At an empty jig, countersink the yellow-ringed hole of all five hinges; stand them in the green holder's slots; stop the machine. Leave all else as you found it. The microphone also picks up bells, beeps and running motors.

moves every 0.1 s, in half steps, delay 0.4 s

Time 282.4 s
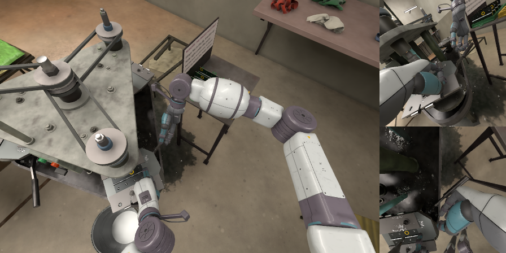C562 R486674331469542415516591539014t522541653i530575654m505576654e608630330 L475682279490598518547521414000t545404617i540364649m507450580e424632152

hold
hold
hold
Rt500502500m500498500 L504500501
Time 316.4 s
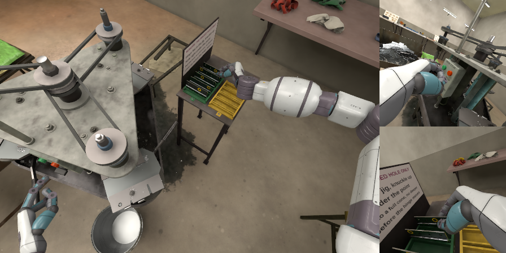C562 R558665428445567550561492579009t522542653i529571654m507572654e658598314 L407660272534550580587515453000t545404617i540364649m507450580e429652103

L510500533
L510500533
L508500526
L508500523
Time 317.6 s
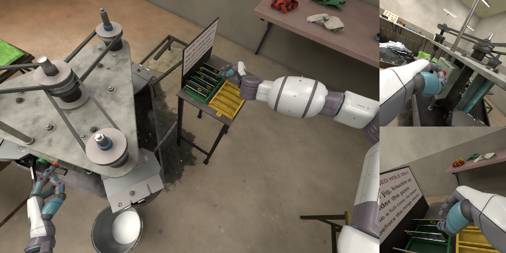C562 R562660425445566550561491579013t522541653i530575654m506575654e661593311 L410660281533550580588515454000t545404617i539364649m507450580e429656112

R511486492
R504496496
hold
R500500500
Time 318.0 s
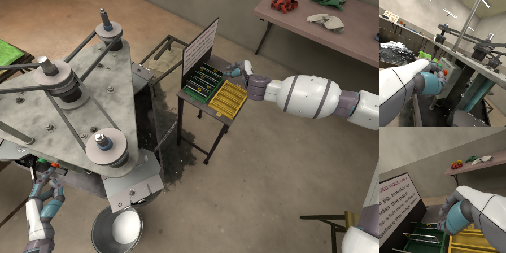C562 R566655421445566550561492579013t522541653i530575654m506575654e666587307 L409660279533550580587515454000t545404617i540364649m507450580e429655110

hold
hold
hold
hold
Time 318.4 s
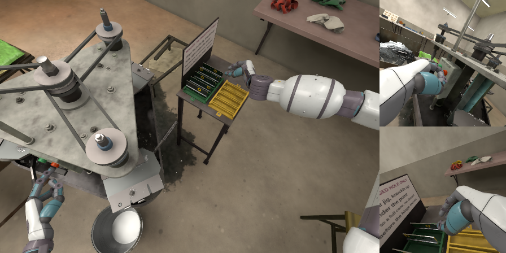C562 R567654420445567550561492579013t522541653i530575654m506575654e666586306 L409660279534550580587515454000t545404617i540364649m507450580e429655110

hold
hold
R510494487t499496500i500504500m500504500 L500500483e499490482
R520488475t499493500i500508500m500507500 L499500465
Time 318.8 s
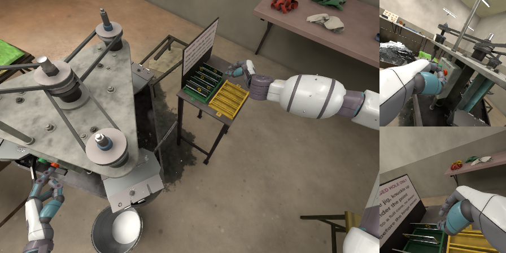C562 R567654420445567550561492579013t522541653i530575654m506575654e666586306 L409660279534550580587515454000t545404617i540364649m507450580e429655110

R527480465t500490500i500511500m500510500 L498498452
R530478462t500489500i500511500m500511500 L500500449
R530480462t500488500i500511500m500512500e527468465 L498500449
R530482462499500499500t500488500i500511500m500512500e529472463 L498502449
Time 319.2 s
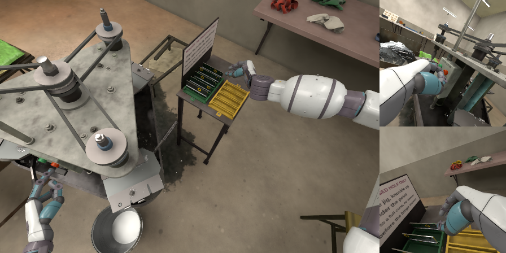C562 R569654418445567550561492579020t521538653i530578654m506578654e668584304 L409660276533550580587515454000t545404617i540364649m507450580e429654106

R531482461t500488500i500511500m500511500 L498500449
R531480461t500488500i500511500m500511500 L499500450
R530480462t500488500i500511500m500511500 L500500458
R530482465t500488500i500511500m500511500 L500500469
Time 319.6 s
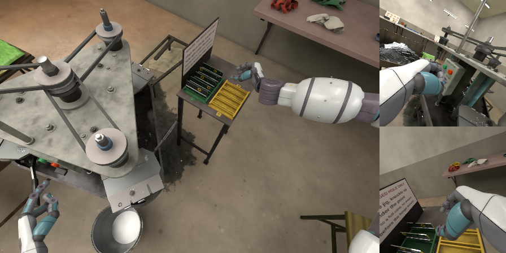C562 R575649410445567550561492579047t521524653i530592654m506592654e673578297 L409660265533550580587515454000t545404617i540364649m507450580e430652096

R526486472t500489500i500511500m500511500 L499500484
R519490479t500489500i500511500m500511500
R509496489t500489500i500512500m500511500
Rt500488500i500511500m500511500
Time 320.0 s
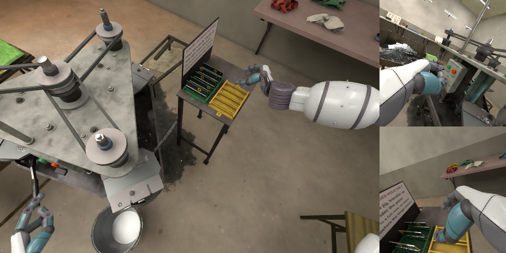C562 R581645403445567550561492579076t521510653i530606654m506606654e678571290 L409660257533550580587515454000t545404617i540364649m507450580e432650088

R500500500t500489499i500511500m500511500
Rt501491498i500508499m500510500
Rt501494499i500505499
hold
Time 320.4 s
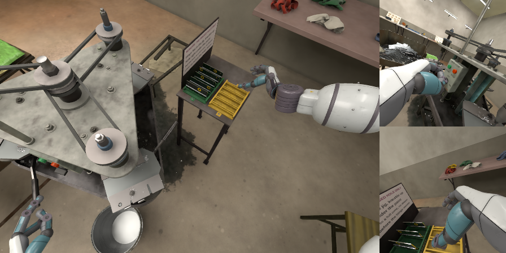C562 R583644400445567550561492579104t521496653i530621654m505620654e680569286 L409660256534550580587515454000t545404617i540364649m507450580e432650087

hold
hold
hold
hold
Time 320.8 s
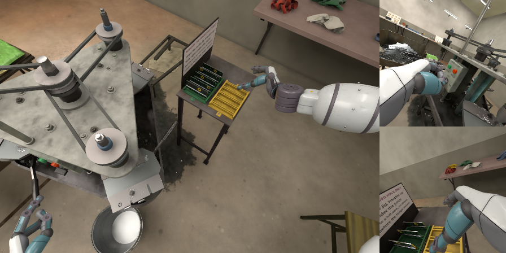C562 R584644400445567550561492579119t522486652i530626655m505630654e680569286 L409660256534550580587515454000t545404617i540364649m507450580e432650087

hold
hold
hold
hold
